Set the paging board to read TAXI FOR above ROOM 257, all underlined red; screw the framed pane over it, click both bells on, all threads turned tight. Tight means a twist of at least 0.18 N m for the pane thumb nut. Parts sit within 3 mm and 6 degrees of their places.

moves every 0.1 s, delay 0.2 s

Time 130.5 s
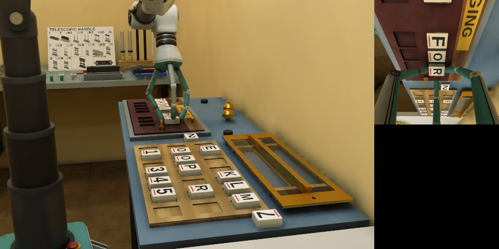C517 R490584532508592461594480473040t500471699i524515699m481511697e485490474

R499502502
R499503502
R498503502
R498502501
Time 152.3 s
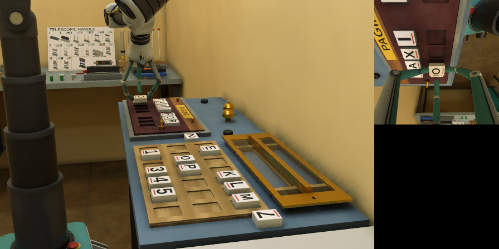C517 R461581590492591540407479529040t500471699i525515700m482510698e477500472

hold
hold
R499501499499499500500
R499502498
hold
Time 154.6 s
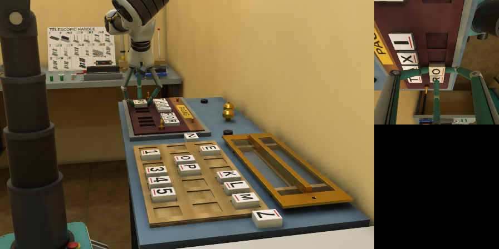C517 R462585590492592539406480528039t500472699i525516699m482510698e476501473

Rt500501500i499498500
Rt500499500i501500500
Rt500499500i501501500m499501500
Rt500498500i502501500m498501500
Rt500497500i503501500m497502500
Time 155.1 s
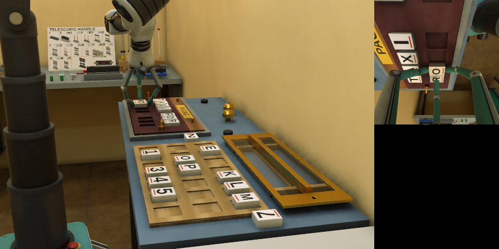C517 R462585590492592539406480528040t500471699i525516699m482510698e476501473

Rt500493500i505502500m493504500
Rt500492501i507502501m491505501
Rt500491501i507502501
Rt500491502i507501501m496503501
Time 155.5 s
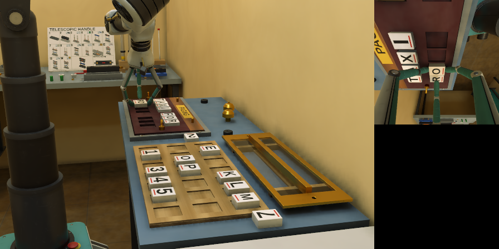C517 R461585590492592539406480528045t500470698i526517699m478513698e476502473

Ri507501501m498501501
Rt500492502
R500500500i506501501
R500491499500500500500t500492501
R501481496
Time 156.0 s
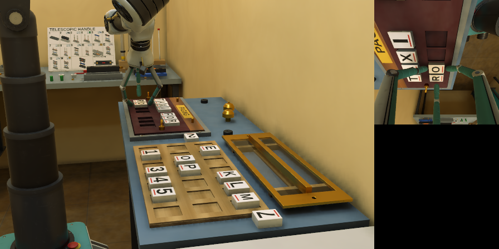C517 R461585590492591540406480528057t500465699i530518699m470517700e476502473

R505474482t500501500i499500500
R509473466500500500500t500515497i483491496m516491496
R515481449499500500500t500502500i497500500m499500500
R517490440498500500500t500502500i498500500m498501500
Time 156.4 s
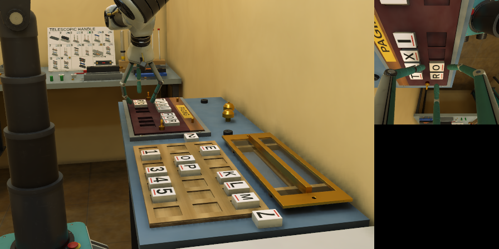C517 R462581589492591540406480528064t500458700i535519700m470517700e477499471

R518496435t500498501i505504502m491505502
R518498434498500499500t500501500
R518499434i501501500
R518499434498500500500
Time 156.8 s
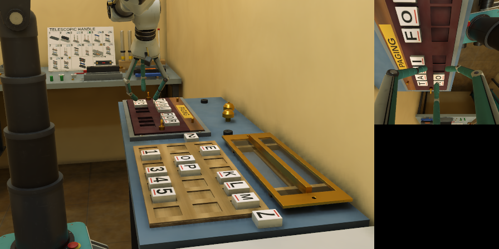C517 R468576570492592538406480528054t500465700i529517699m472516699e476489453

R518499434498500500500
R519498434498500500500
R518498434498500500500
R518499434498500499500
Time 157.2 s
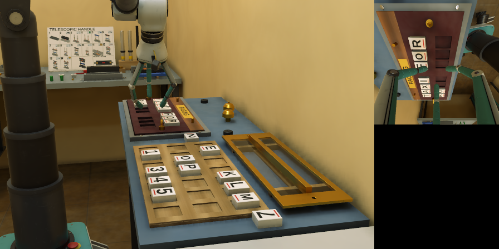C517 R475576547493593537406481529057t500465700i530518700m470517700e469477436

R518499434498500499500
R518499434498500499500
R519498434498500500500
R519499434498500500500
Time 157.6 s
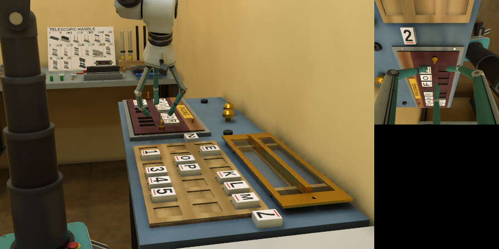C517 R482576525493593535406482529057t500465700i530518699m470517700e461464423

R519498434498500500500
R518499434
R518498434498500500500
R518499435498500499500
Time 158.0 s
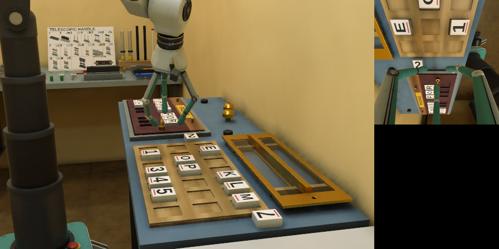C517 R489576502493594533406483529057t500465700i530518699m470517700e453454416

R518501437497500499500
R515506443
R510513460
R505518478
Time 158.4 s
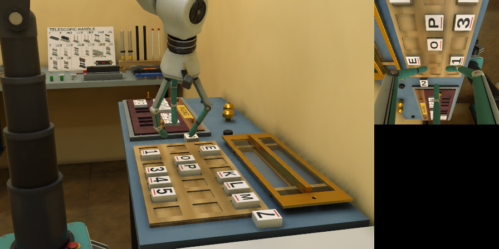C517 R496576480494595532406484530057t500465700i530518699m470517700e446447412

R501515492
hold
hold
hold
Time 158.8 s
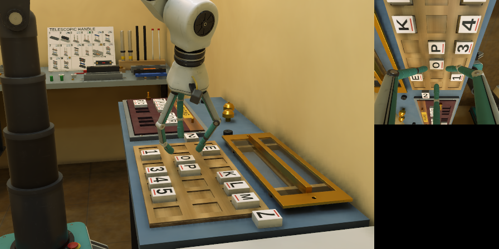C517 R499582469494595531406484530057t500465700i530518699m470517700e447448412

hold
hold
hold
R499505502
R499510502
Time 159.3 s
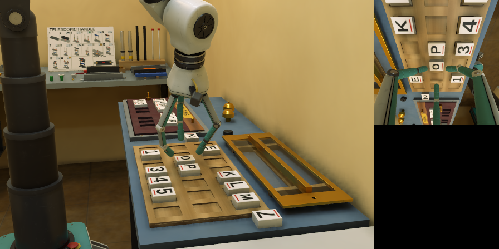C517 R499582469494595530406485530057t500465700i530518699m470517700e447448412

R499513502
R499512502
hold
hold
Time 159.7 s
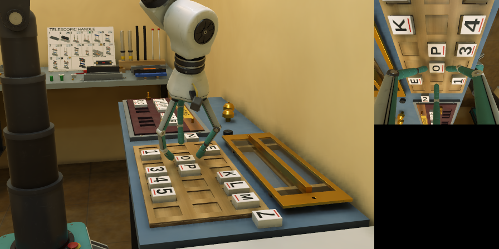C517 R499585469494595530406484530057t500465700i530518699m470517700e448450413

hold
Rt500503500i498498500m503498500
R498499501t500508500i493495500m508496500
Rt500501500i498499500m502499500
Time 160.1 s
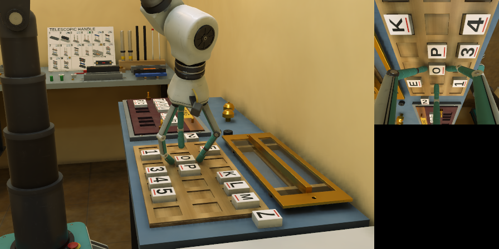C517 R499587469494595530406485530056t500465700i530518699m470517700e449451413

Rt500506499i492496499m508496498
Ri493495498
Rt500507499i493495498m507496498
R499497501t500506499i493494498
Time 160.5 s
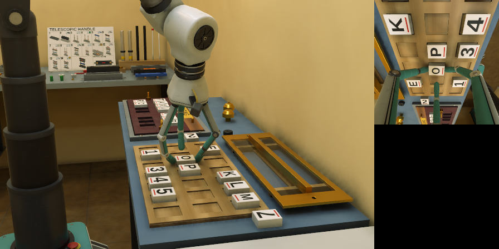C517 R499587469494595530406485530044t500470699i525515699m478513699e449451413

R499488501
R498477504m501499500
R495466514i495493498
R490462527
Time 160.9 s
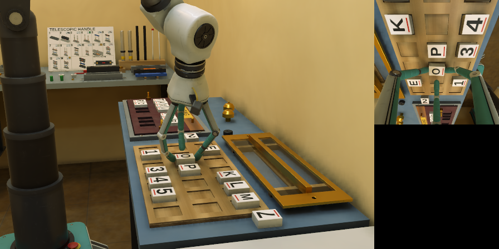C517 R499586469494595530406485530039t500471699i524516699m482510698e449451413

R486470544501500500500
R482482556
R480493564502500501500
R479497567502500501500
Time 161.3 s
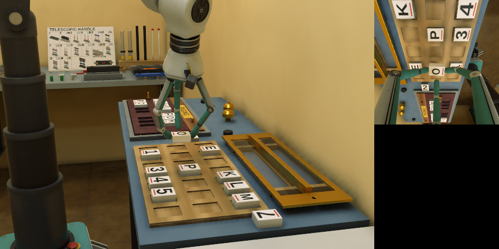C517 R496575478494595531406485530038t500471699i524516699m483510698e446446411

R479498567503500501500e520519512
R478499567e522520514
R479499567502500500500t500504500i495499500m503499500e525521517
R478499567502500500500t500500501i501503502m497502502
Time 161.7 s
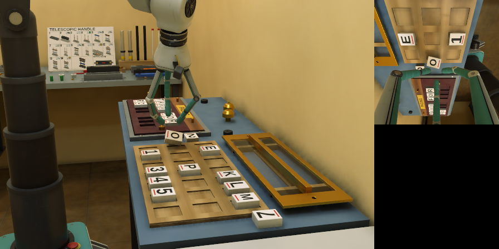C517 R489574500493594533406483530031t500476698i519510697m483510698e451452414

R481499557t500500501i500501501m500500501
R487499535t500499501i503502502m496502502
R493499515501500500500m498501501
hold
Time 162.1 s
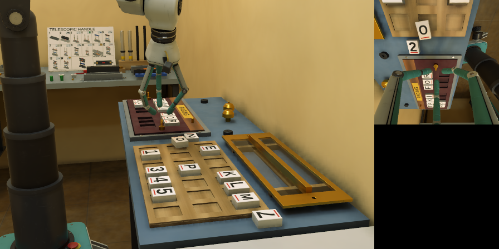C517 R483574521493594534406482529031t500477699i519511699m482510699e459460421

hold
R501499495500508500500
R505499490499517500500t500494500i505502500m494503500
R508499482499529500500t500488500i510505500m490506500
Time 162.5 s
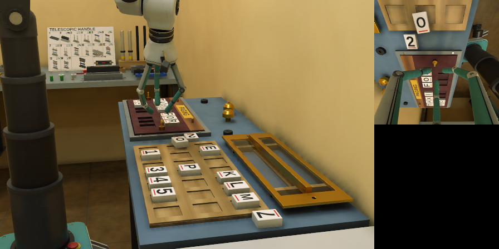C517 R482574523493593535406482529033t500477700i520512700m480511700e461462422

R511499477499538500500m491505500
R513498473499543500500
R514498473499546500500
R515498473498546500500
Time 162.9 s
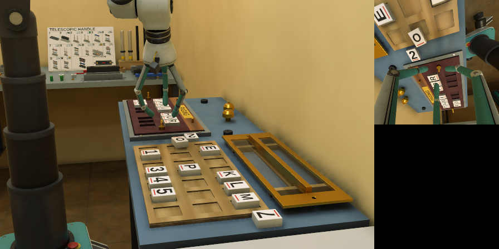C517 R486574517505594534421482559055t500465700i530517700m471517700e456460419

R516499473498547500500
R516499474499547501500
R516500474499546501500
R515505477499543501500
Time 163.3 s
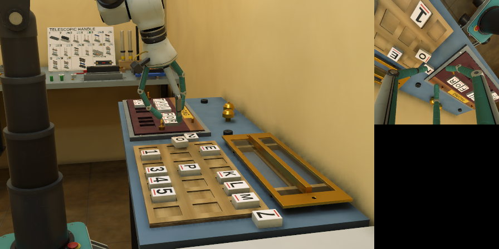C517 R493574507520595525463484591057t500465700i530517700m470517700e452458416

R512511481499537500500
R508518487500525500500
R504520493500513500500
R501515497
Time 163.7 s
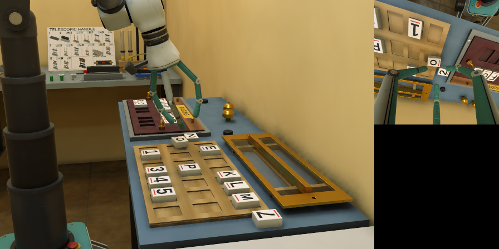C517 R498577498528595512509484598057t500465700i530517700m470517700e451460416

hold
hold
hold
hold
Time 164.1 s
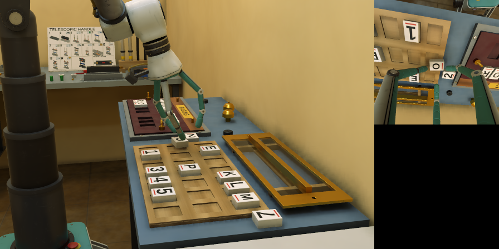C517 R499582497529595511516484597057t500465700i530517700m470517700e452463418

R499504501
R499510501499501500500
R499513501
R499512501t500503500i497498500m503498500
R499507501t500509500i492495500m508495500e503501502
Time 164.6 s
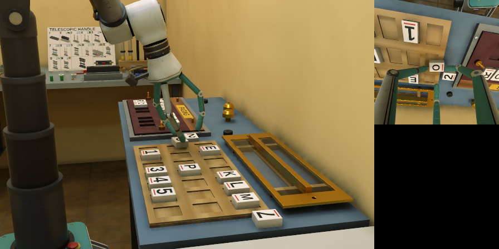C517 R499584497529595510517485597057t500465700i530517700m470517700e453465418

Rt500502499i497498499m503498499
Rt500506499i492496498m508496498
Ri492495498m506497498
Rt500506499i494495499
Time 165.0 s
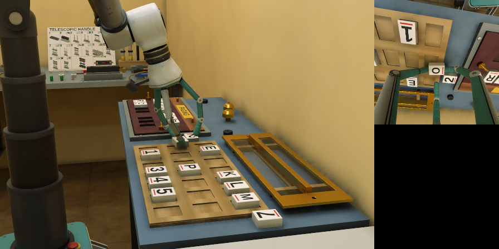C517 R499586497529595510517485597047t500469699i526515700m476514699e454466419

R499497501t500506499i495493499m503498500
R499489501
R498478503500499499500i495492498
R494468513500494499500
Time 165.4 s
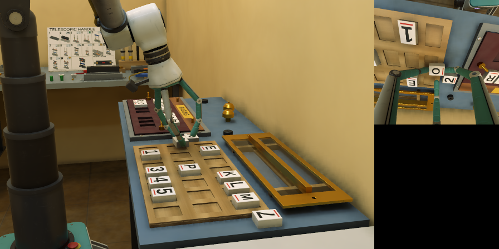C517 R499586497529595510517485597039t500471699i524516700m482510698e454466419

R488464525500488499500
R482472540501480499500
R478484551501474499500
R476494558501471498500
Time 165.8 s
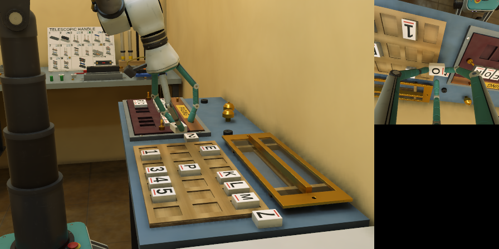C517 R497577502529595512509485598039t500471699i524516700m483510698e453463418

R475498562501470498500
R474499562502470498500e518524521
R474499562502469499500e521522524
R475499561502469499500i496491498e522521527
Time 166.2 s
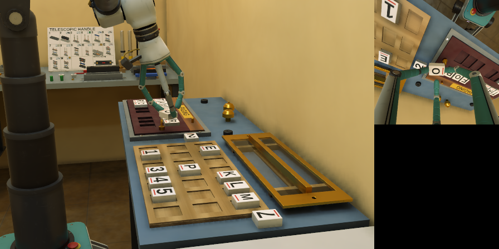C517 R489574522525594522476484596039t500471699i524516700m483510698e457469422

R475499561502469499500e523521530
R475499561502470499500e524521533
R475499562503470499500e526519537
R475499562503469500500
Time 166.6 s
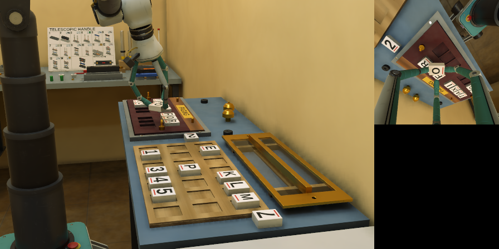C517 R480574543516593532444482581039t500471699i525515700m483510698e465478432

R476499562502469500500
R476500562502469500500
R477502560502471500500
R481511550502476500500
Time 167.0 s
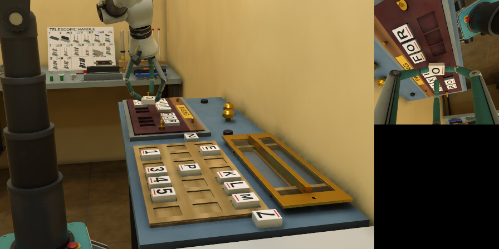C517 R471574564504592538419481555039t500471699i526514700m483510698e474484447

R486519537502482500500
R491524521
R495521509501495500500
R497514502
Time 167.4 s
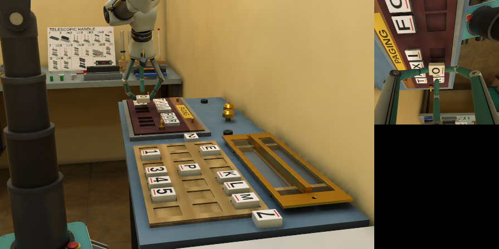C517 R464579580493592540407480531039t500471699i526514700m483510698e482489463

hold
hold
hold
R499499501
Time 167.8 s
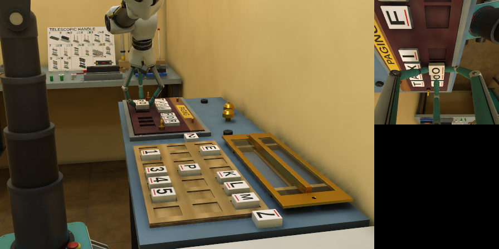C517 R464583581492591540406479528039t500471699i526514700m483510698e481491466

hold
R499499500
R498499499499501500500
R498500499
hold
R499501500
R499502500
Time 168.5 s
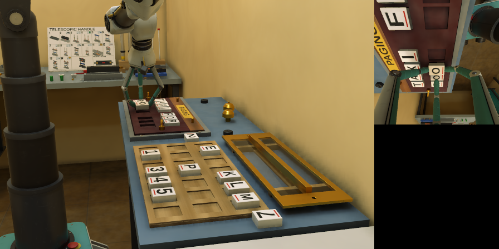C517 R463584581492592540407479529039t500471699i526514700m483510698e481491466

R499503499
R499503499
R499502500
R499501500
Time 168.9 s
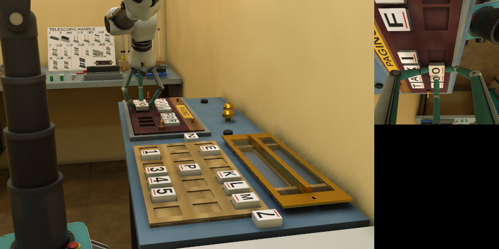C517 R464585580492592539407480529039t500471699i526514700m483510698e481492466

hold
Ri493493498
hold
hold
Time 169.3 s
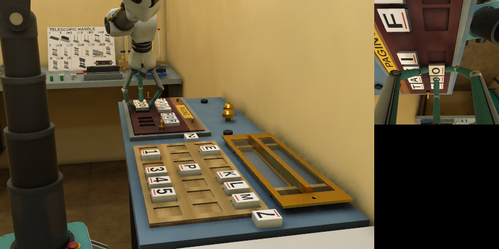C517 R464585580492592539407480529039t500471699i526515700m483510698e481492466

Rt500503499i497496499
Rt500499500i500499500
Ri501500500m499501500
Rt500498500i502500500m498501500
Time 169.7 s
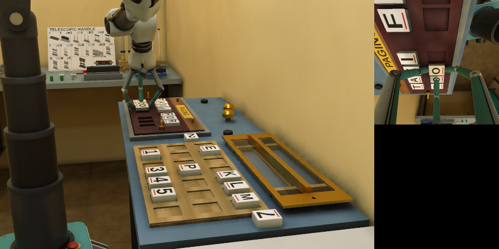C517 R464585580492592539407480529040t500471699i526515700m483510698e481492466

Rt500498500i502501500m497502500
Rt500497500i503501500m497502500
Rt500494500i506503500m491505501
Rt500493500i506503500m491505501
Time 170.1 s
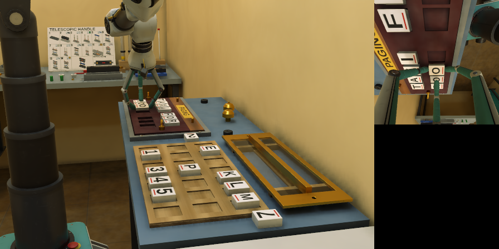C517 R464585580492592539407480529044t500469699i527516700m480511698e481492466

Rt500494500i505502500m493504501
Ri504501500
Rt500500501i501500500m498501500
Rt500505500i493496499m506497499
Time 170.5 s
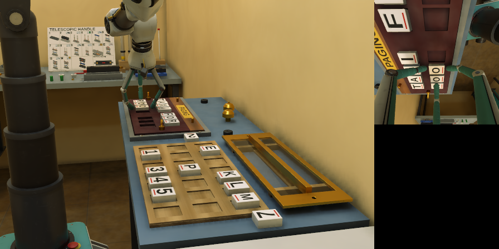C517 R464585580492592539407480529059t500463699i532519699m471517699e481492466

R499494500t500515497i480488495m519489495
R498483500t500525493i468482490m530483490
R502474491500506499500t500496501i506503502m491505502
R508474474500515499500t500491502i515504503
R513480456500524500500t500490503i521504504
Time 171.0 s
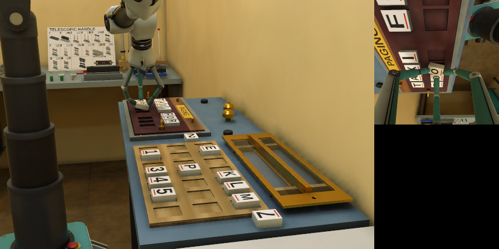C517 R464582580493592540407480530024t500473697i514516696m494504693e481491465

R517488443499531500500t500497501i507502501
R519494437499534500500i499500500
R520498435499536500500e465483446
R521499435499536500500t500501500e467478451
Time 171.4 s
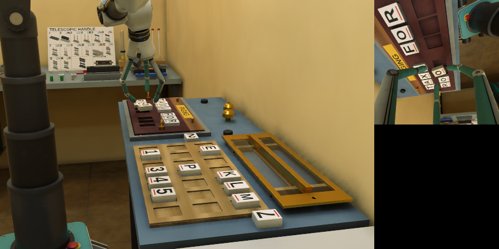C517 R469576565504592539418480554060t500464700i533519700m470517700e476488452

R521499436499537500500i499499500
R521499436498537500500
R521499436499536500500
R521499436499536500500
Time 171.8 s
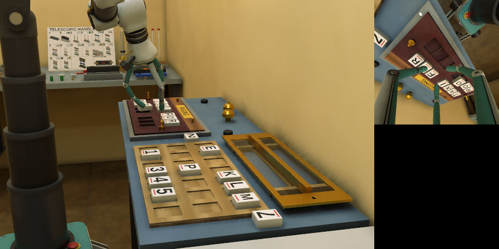C517 R478576543519592533448481583057t500465700i531518700m470518700e465482435

R522499436499536501500
R522499437499537501500
R523498437499537501500
R523498437499536501500
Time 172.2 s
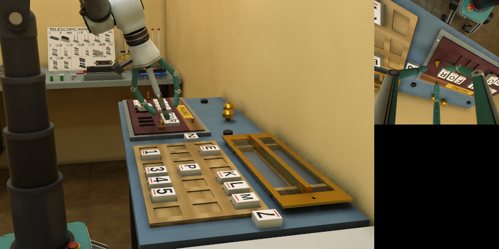C517 R486576523529593524482481597057t500465700i530517700m470518700e456474424

R523498436499536501500
R523499436499536501500
R523499436499537500500
R523499437499537500500
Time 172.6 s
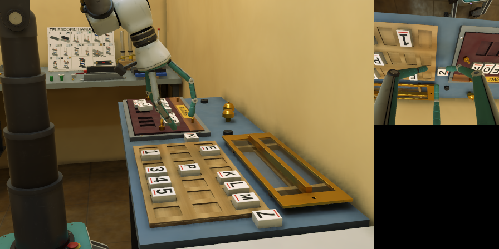C517 R496576498535594507529482594057t500465700i530517700m470518700e451465417

R524498436500536501500
R525498436500536501500
R525498436500536501500
R525498437500536501500
